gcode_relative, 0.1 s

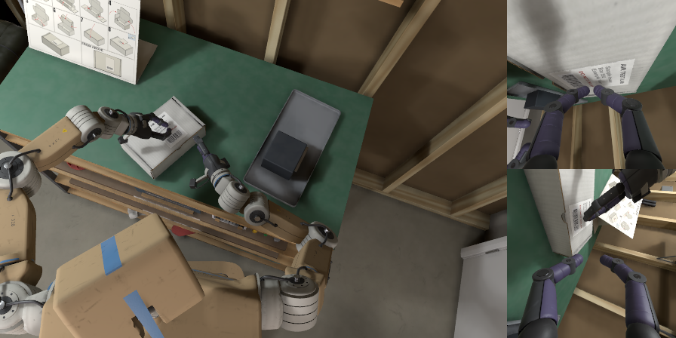R 496 -56 162, 83 44 -36, 27 26 93, 25, tips 0 -21 146, 0 21 147. L 581 53 100, 34 -58 -74, 86 50 0, 5, tips 0 11 146, 0 -10 147. Base. Camera 2 -112 1230, 36 -10 -93, -2 -100 9

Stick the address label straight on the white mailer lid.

T1 G91 G1 X-0.4 Y0.1 Z0.3 A0.0 B0.0 C0.0 S24.9
T2 G91 G1 X-6.7 Y-6.5 Z0.8 A0.0 B0.0 C0.0 S4.8
